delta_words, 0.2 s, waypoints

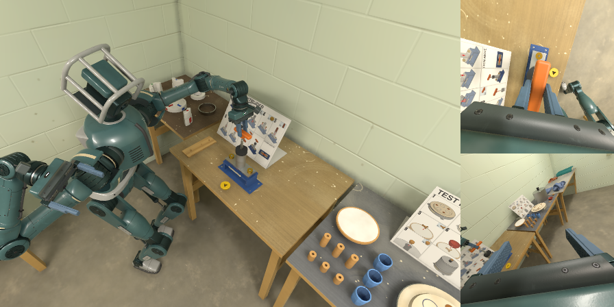R -388 571 424, 94 29 -20, -26 20 -94, 110. L 73 723 885, 12 98 -14, -74 0 -67, 25. Base. Camera 1022, 2 70 72, 100 -2 0

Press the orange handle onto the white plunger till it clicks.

R right 0 L down 3 away 1 tipaway 0 close 13 B500500500
